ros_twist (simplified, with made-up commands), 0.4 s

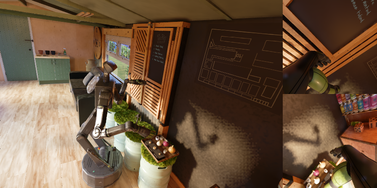R 447 -403 1020, 45 76 -47, 81 -57 -14, 96, tips 15 -12 123, 21 106 124, 4 106 125, -13 107 122, -28 104 102. L 443 288 1236, 67 -74 1, -74 -67 -1, 70, tips 15 -6 125, 21 -91 126, 4 -92 125, -12 -93 122, -27 -94 107. Base. Camera 207 -1434 1761, 12 92 -37, 99 -9 11

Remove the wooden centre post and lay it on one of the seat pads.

right_twist: {linear: {x: 0.000, y: 0.001, z: 0.000}, angular: {x: 0.00, y: 0.00, z: 0.00}}
right_gripper: {position: 0.096}
right_thumb: {thumb_x: 0.000, thumb_y: 0.000, thumb_z: 0.000}
right_index: {index_x: 0.000, index_y: 0.000, index_z: 0.000}
right_middle: {middle_x: 0.000, middle_y: 0.000, middle_z: 0.000}
right_ring: {ring_x: 0.000, ring_y: 0.000, ring_z: 0.000}
right_little: {little_x: 0.000, little_y: 0.000, little_z: 0.000}
left_twist: {linear: {x: -0.040, y: 0.099, z: 0.255}, angular: {x: -0.20, y: -0.50, z: 0.42}}
left_gripper: {position: 0.076}
left_thumb: {thumb_x: 0.000, thumb_y: 0.004, thumb_z: 0.000}
left_index: {index_x: 0.000, index_y: 0.000, index_z: 0.000}
left_middle: {middle_x: 0.000, middle_y: 0.000, middle_z: 0.000}
left_ring: {ring_x: 0.000, ring_y: 0.000, ring_z: 0.000}
left_little: {little_x: 0.000, little_y: 0.000, little_z: 0.000}
cmd_vel: {linear: {x: 0.000, y: 0.000}, angular: {z: 0.000}}
